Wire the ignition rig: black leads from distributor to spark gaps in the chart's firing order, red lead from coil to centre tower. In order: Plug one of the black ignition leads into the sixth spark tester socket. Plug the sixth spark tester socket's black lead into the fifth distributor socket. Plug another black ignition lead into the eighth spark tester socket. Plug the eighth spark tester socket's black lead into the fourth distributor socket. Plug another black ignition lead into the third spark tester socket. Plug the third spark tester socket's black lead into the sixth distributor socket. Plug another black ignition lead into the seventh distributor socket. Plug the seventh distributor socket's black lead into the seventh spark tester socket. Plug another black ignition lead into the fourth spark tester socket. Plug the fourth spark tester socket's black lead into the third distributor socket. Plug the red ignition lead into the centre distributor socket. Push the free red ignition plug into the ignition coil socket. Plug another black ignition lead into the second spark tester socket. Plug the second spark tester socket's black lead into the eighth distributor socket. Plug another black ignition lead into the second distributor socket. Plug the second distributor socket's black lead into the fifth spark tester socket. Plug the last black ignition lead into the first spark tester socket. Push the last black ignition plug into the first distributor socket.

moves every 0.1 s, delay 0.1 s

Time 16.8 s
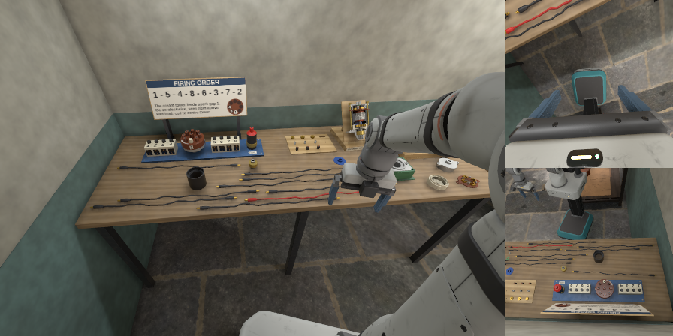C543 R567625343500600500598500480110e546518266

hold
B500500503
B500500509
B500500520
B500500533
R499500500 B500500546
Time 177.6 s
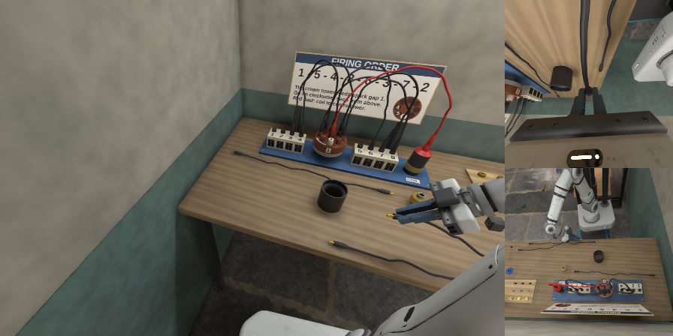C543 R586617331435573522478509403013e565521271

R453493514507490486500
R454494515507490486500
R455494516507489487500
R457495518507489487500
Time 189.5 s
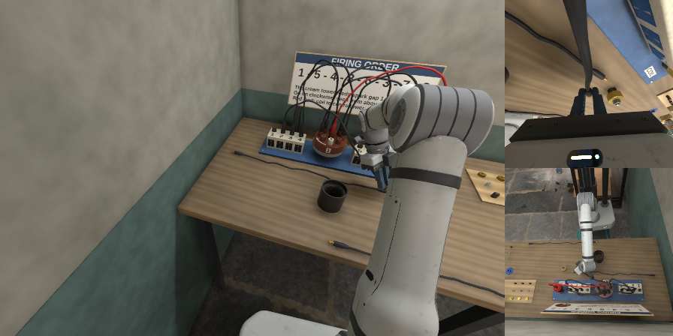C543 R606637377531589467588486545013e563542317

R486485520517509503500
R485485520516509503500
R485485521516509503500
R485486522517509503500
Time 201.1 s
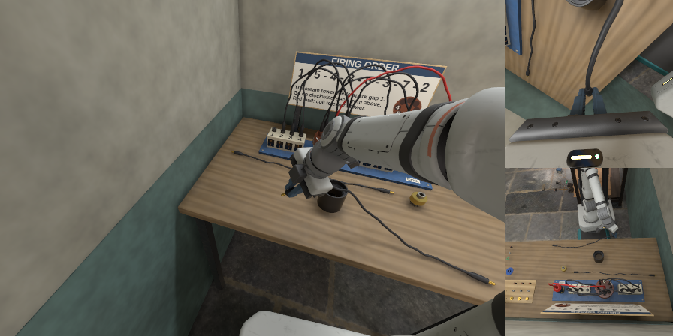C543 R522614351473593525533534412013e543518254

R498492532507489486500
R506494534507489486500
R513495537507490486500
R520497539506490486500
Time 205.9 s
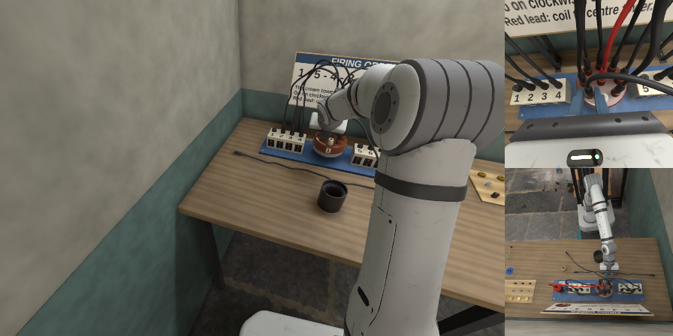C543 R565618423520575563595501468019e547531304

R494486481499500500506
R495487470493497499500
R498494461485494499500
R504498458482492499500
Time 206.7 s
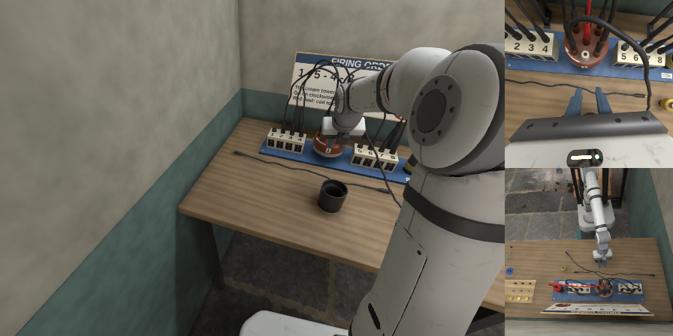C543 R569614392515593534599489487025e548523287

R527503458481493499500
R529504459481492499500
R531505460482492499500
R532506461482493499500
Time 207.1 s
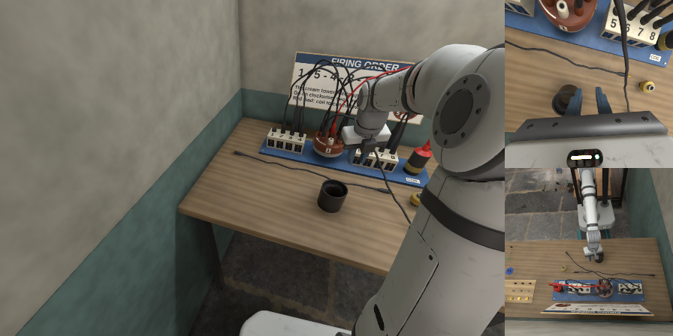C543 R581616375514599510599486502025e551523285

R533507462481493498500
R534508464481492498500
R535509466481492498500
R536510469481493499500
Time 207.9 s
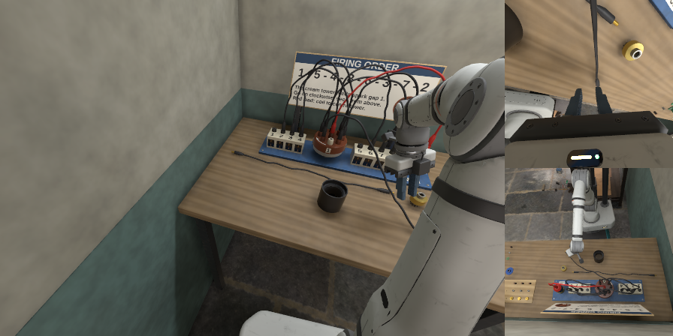C543 R610625348521590461595491531025e563529296

R524526490482492498500
R517532498482492498500
R511534505483493499500
R505523505489496499500
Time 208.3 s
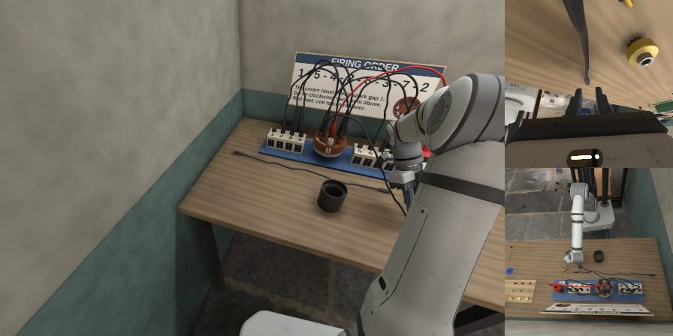C543 R618638347528576442590500543025e570540311

R502508501
hold
hold
hold
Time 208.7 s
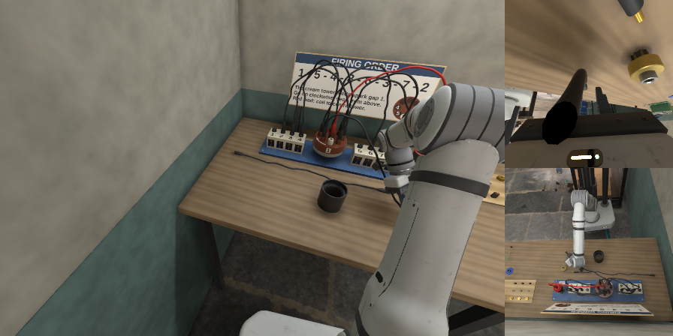C543 R618640347530574440590500544025e570542314

hold
R499499500
hold
hold
hold
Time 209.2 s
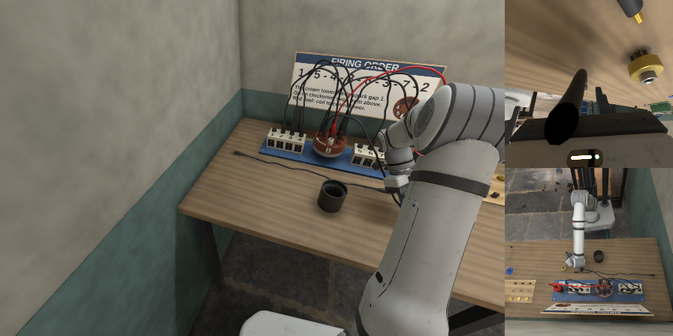C543 R618640347530574440590500544025e570542314

R501503486503503502500
R502508472506506503500
R505513470505505502500
R506518477
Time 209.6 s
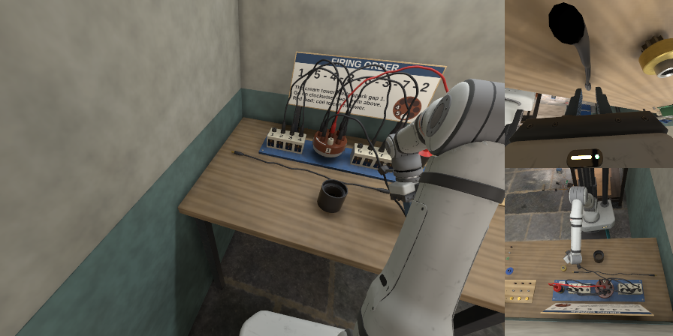C543 R619643339524578443592500539025e572538309

R506517484
R505512488
R503508493
R502506496
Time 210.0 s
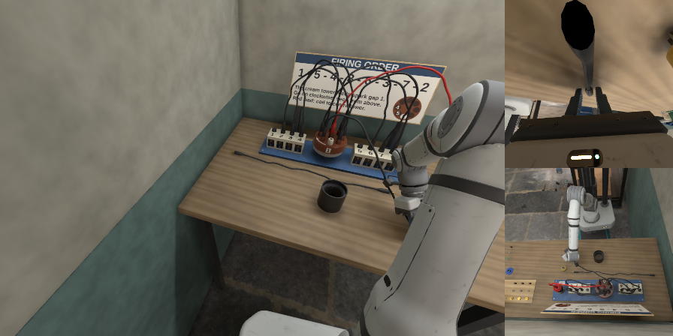C543 R621649333524579443592500539025e574539308

R501503498
hold
R500501499500500500475
hold
hold
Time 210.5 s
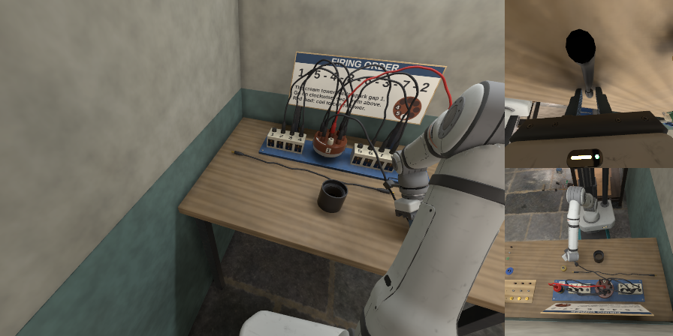C543 R622650333524579443592500539025e574539308

R501501500
hold
hold
hold
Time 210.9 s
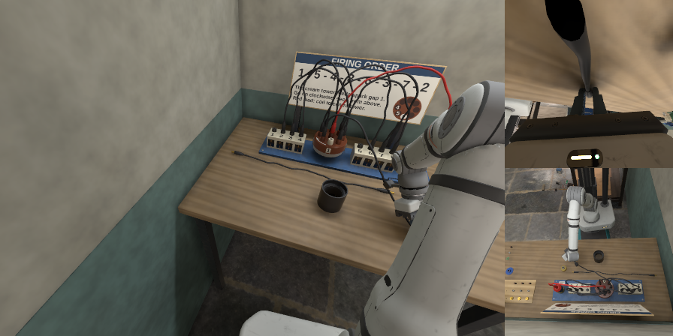C543 R622650333524579443592500539013e574539308

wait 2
R500491501507503500500
R499481504514506500500
R497476511517508500500
R494480521517507501500
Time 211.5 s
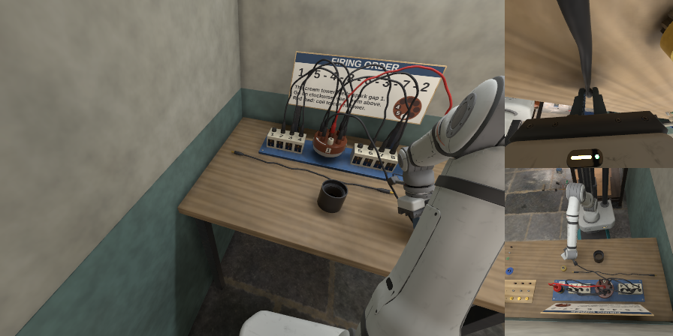C543 R621644334521586453594495533013e572533300

R492484530517507501500
R491485534517507501500
R491487538517507501500
R490489541517507501500
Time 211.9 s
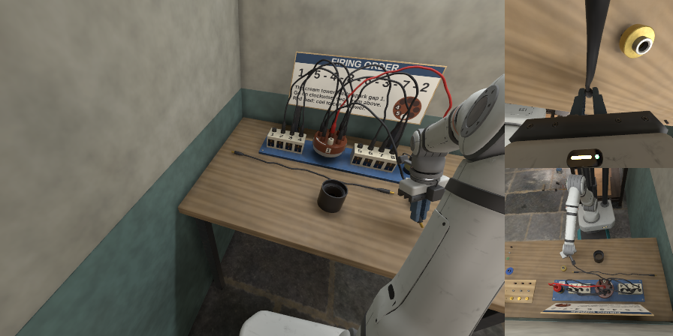C543 R618637347515595474597490520013e568530296

R489488543517507500500
R489488544517507500500
R489489545517507501500
R489489546518507501500
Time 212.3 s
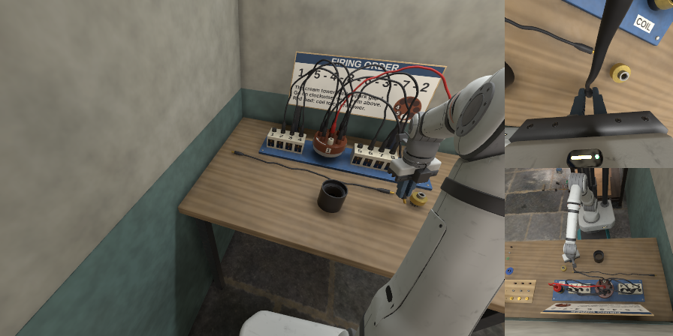C543 R613632366513599497599487507013e566530296

R489489546518507500500
R489489546517507500500
R489490546517507501500
R490490546518507501500
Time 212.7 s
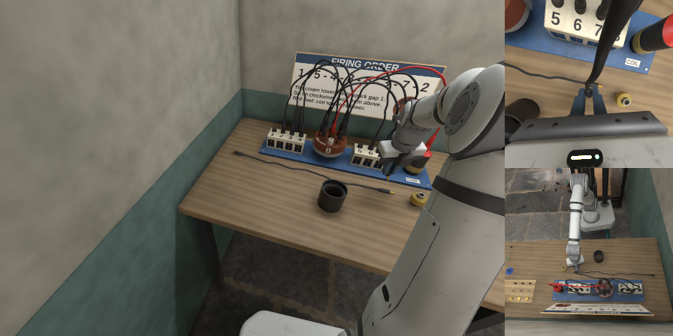C543 R608628386513597520599488493013e564530299

R490489545518507500500
R491490544517507500500
R492491543517507501500
R493491540517507501500
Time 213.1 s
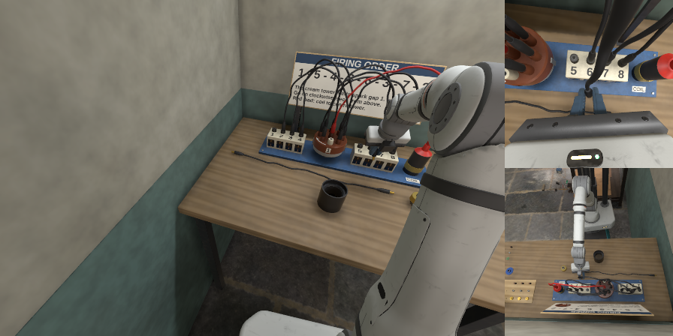C543 R604624403516590540598492481013e563532302

R494492537518507500500
R496494533516506500500
R498497520510504500500
hold
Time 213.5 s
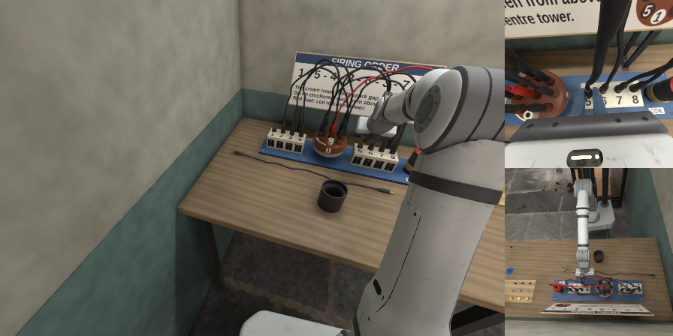C543 R601621420520578560595499470013e562534306

hold
hold
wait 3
R501500500
hold
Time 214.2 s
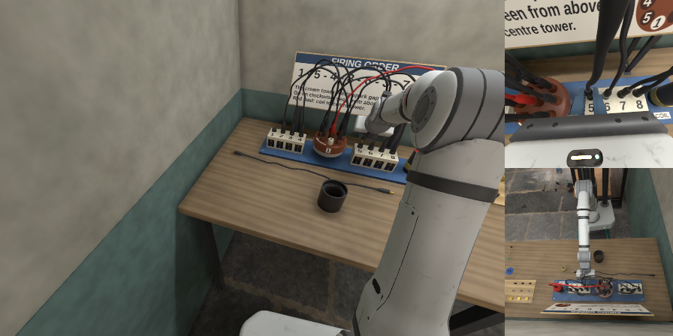C543 R602620421521576562595500468013e562534306

hold
hold
R500504500501500500500
R501508500502500500500
R501512500
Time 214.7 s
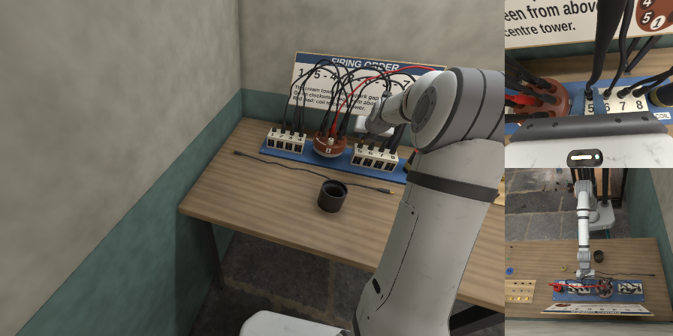C543 R602622421521575563595500468013e562535307

R500511500
R499507500
R500504499
hold
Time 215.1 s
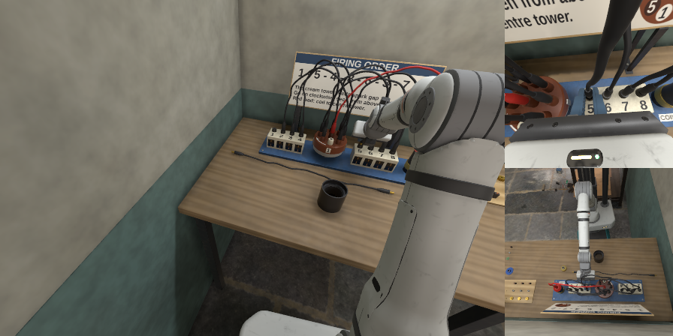C543 R602625422521574564595500468013e563535308

hold
R500512501
R501520502
R501524504
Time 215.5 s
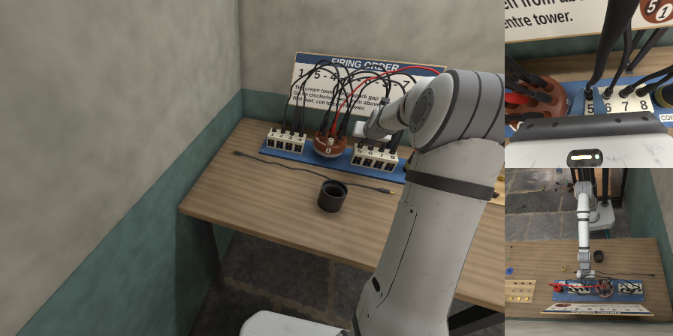C543 R602626422521574564595500468013e563536309

R501527504
R501527505
R501523504
R500510501
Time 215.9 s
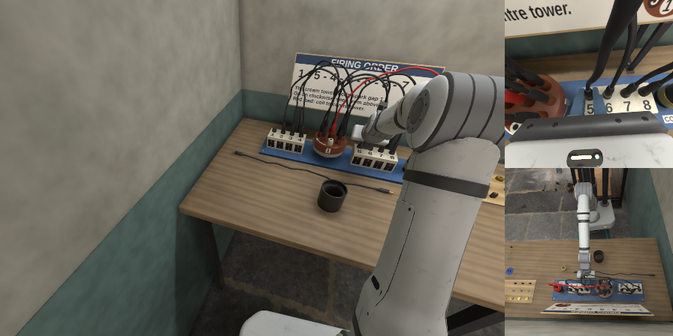C543 R602628423522573565595500468013e563537311

R499499499
R499497498
hold
hold
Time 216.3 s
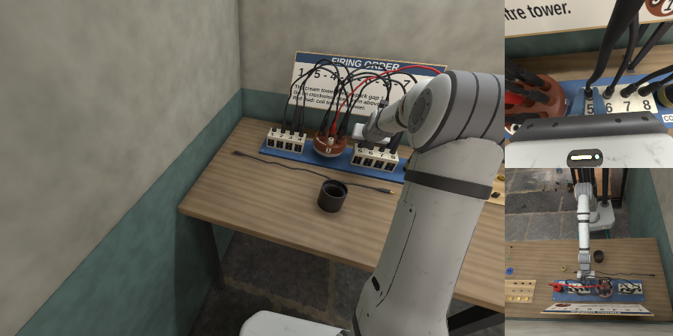C543 R602627421521574564595500468013e563536309

R499497498499500500510
R499497498499500500506
hold
hold
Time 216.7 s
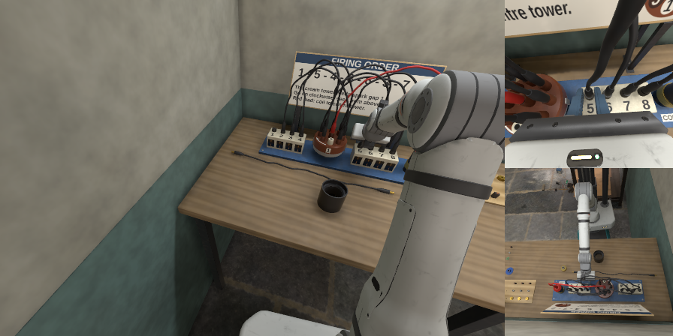C543 R602627421521574563595500468023e563536309

R499496495
R495488486
R490484480499502503506
R483487482496506509500
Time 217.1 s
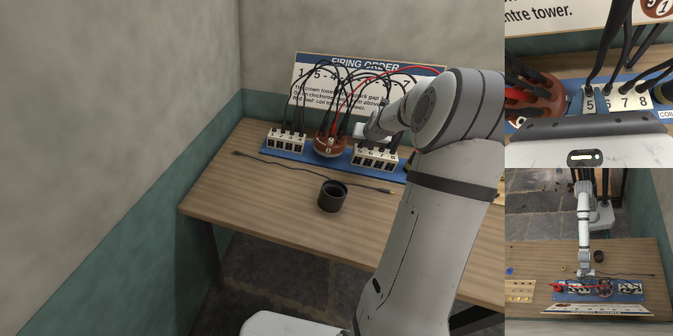C543 R601625418521575563595500468019e561534306

R477493487494510513500
R473496490493511514500
R470498492493511514500
R469500494494511514500
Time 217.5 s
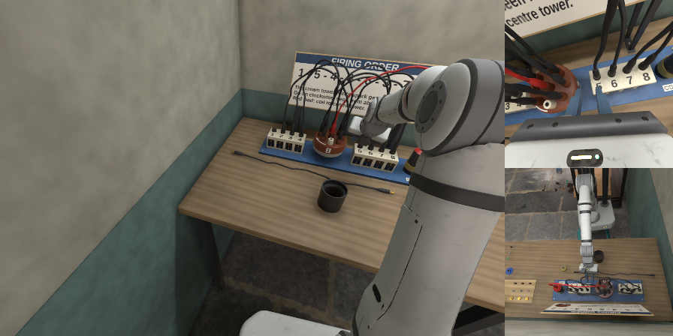C543 R592621412516582555589512456025e558530301

R467502496494511514500
R466502497493510514500
R465504499493510515500
R464505501494511514500
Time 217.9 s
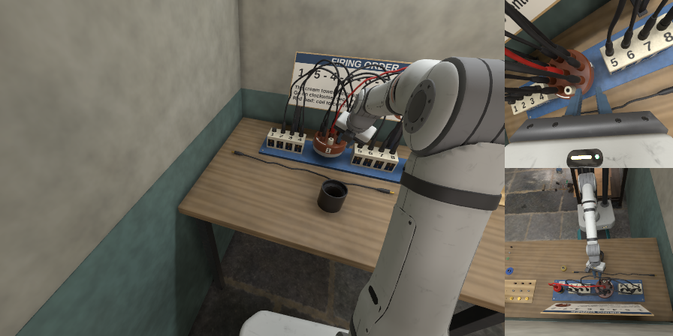C543 R576621410504590543574526439025e554530302

R464506502494511514500
R464507503493510514500
R465508505493510514500
R464509506494511515500
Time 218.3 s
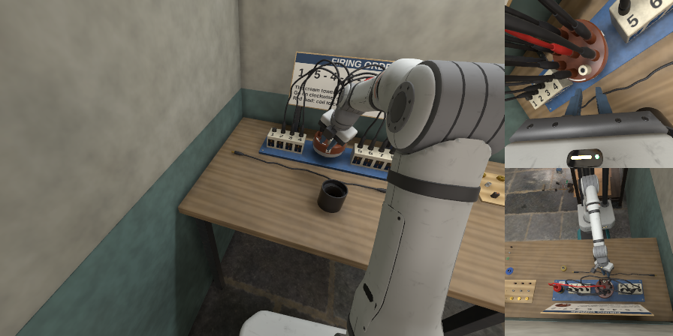C543 R562624411493593535559532426025e552532306

R464509506494511515500
R465509507494511514500
R465509508494511514500
R464509508494510514500
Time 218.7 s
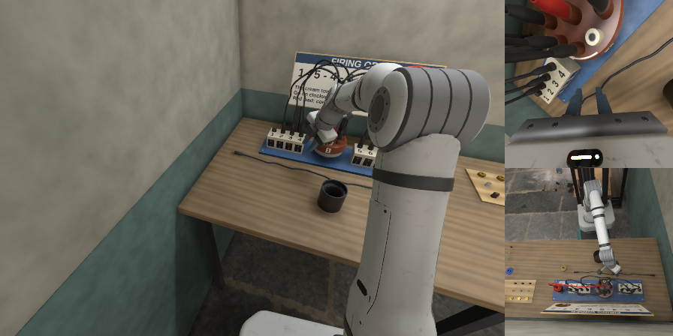C543 R544628414477593528536535413025e549537313

R464508508494510514500
R465509508494511514500
R465508508494511514500
R465509508494511515500
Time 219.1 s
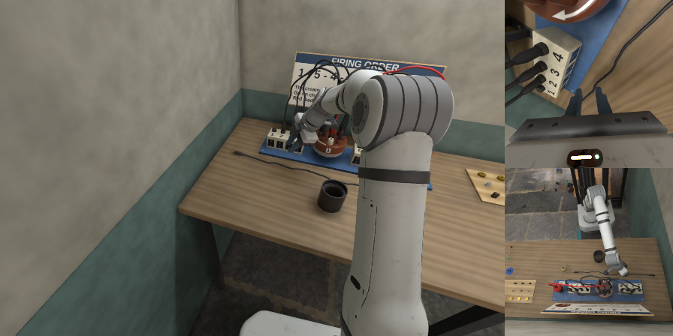C543 R529632417462589524514531406025e546541319

R466508509494510515500
R467508509494510514500
R467508509494511514500
R467507508494511514500
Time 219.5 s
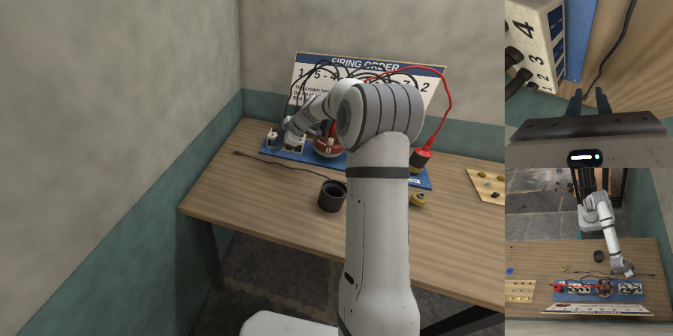C543 R514636421447582523492522403025e544546325

R469507508494511514500
R471506508494511514500
R473505508494511514500
R475504507494511514500
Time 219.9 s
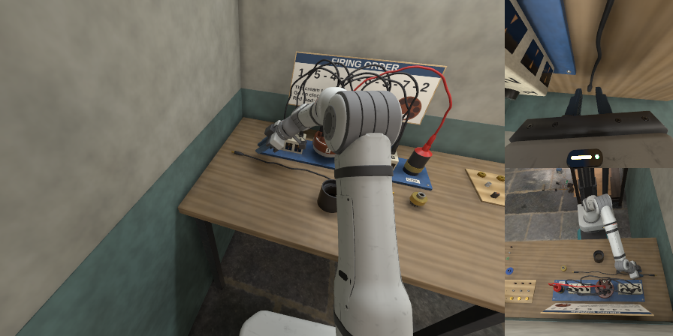C543 R500639424435572525473509404025e541551329

R482503505495508511500
R492501502498504506500
hold
hold
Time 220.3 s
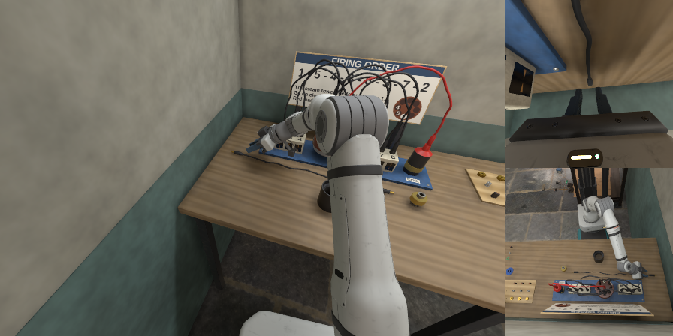C543 R494640426429564528463499407025e540553331

R500500500
R490506503
R473517509
R466523511
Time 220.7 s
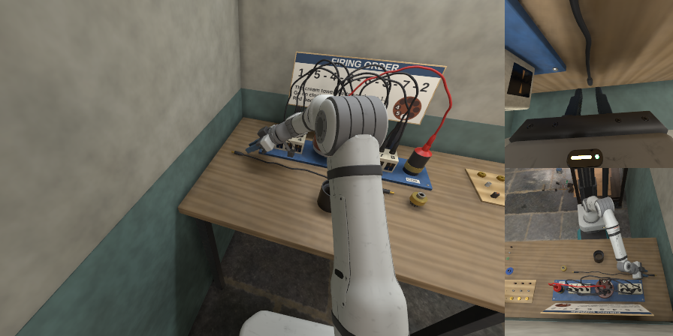C543 R491642427429564528463500407025e537556333

R474518509
R486511505
R494508503
R498505501
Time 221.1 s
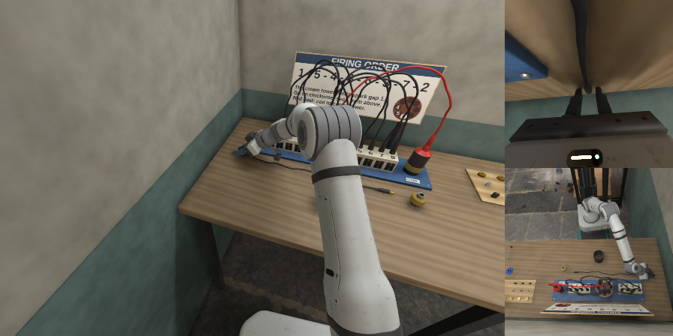C543 R481649430429564528463500407025e533561337

hold
hold
R500503500500500500475
hold
hold
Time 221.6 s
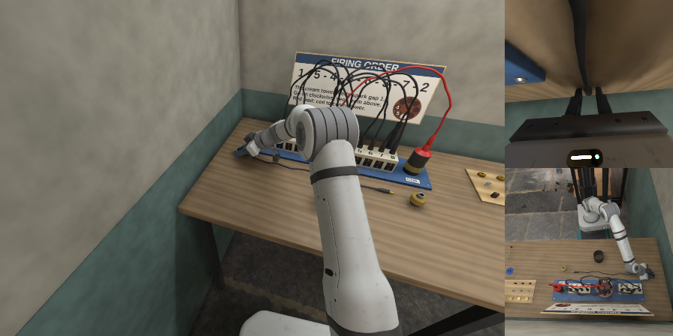C543 R481649431429564528463500407019e533561337

hold
hold
hold
R500492501502496494500
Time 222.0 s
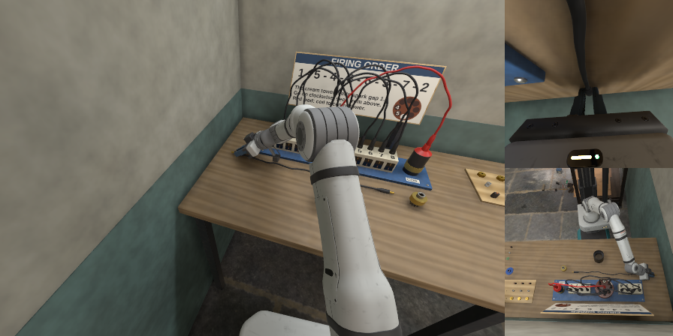C543 R481649431429564528463500407013e533561337

R501481499505491488500
R503470491507489486500
R504468483507489486500
R504467478506489486500
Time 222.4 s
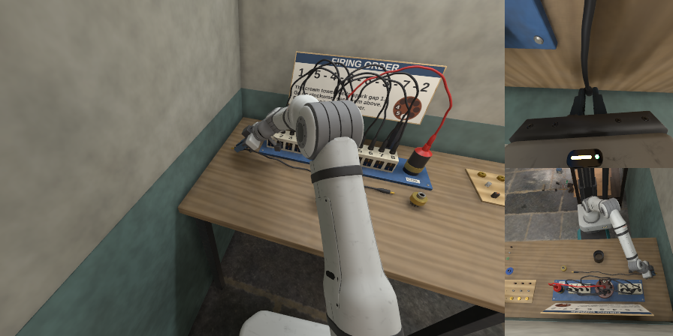C543 R482639427438574525478514403013e532553330

R504467474506489485500
R505467472506489485500
R504468471506489486500
R505470472505489486500
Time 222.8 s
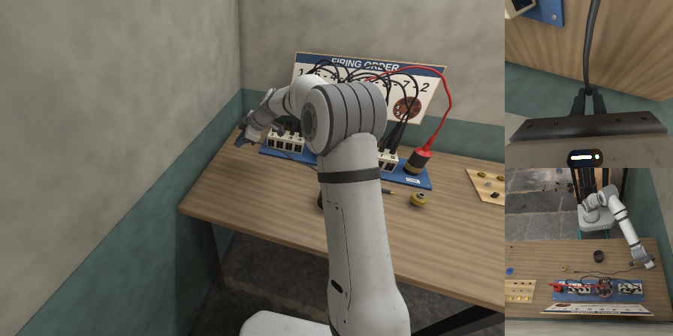C543 R484626417449583524496525403013e531543321

R506471472505489486500
R507474473506489486500
R508477476506489486500
R508480479506489486500
